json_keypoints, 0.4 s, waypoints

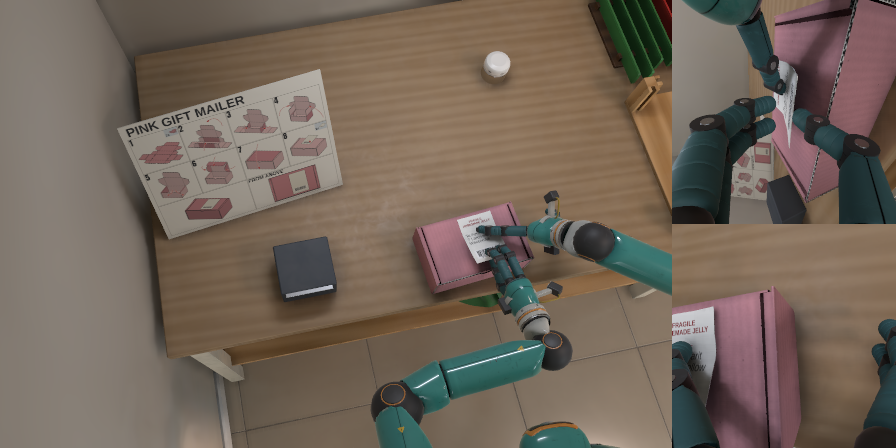R 581 -217 859, 55 17 -82, -8 -96 -26, 126, tips 0 -91 135, 12 88 138, -12 88 138. L 513 -119 915, 91 -6 -42, -42 2 -91, 15, tips 0 16 145, 12 -15 147, -12 -15 147. Base. Camera 281 317 2146, 32 -12 -94, -35 -94 0
{"right": {"points": [514.6, -236.8, 957.1, 587.2, -146.2, 878.0, 574.8, -286.9, 840.5], "thumb": [0.0, -91.3, 135.2], "index": [11.5, 88.2, 137.9], "middle": [-11.5, 88.0, 137.5]}, "left": {"points": [404.0, -111.7, 964.9, 505.5, -119.0, 898.9, 520.0, -119.6, 930.3], "thumb": [0.0, 16.4, 145.3], "index": [11.5, -15.4, 147.0], "middle": [-11.5, -15.2, 146.7]}, "base": [0.0, 0.0, 0.000]}

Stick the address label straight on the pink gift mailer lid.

{"right": {"points": [514.1, -231.5, 947.5, 584.5, -143.6, 863.5, 572.9, -285.8, 832.0], "thumb": [0.0, -85.6, 139.0], "index": [11.5, 88.1, 137.2]}, "left": {"points": [395.1, -109.9, 962.3, 496.2, -118.0, 895.7, 511.1, -118.6, 927.9], "thumb": [0.0, 17.3, 145.2], "index": [11.5, -15.6, 146.9], "middle": [-11.5, -15.1, 146.8]}, "base": [-0.2, 0.2, 0.000]}
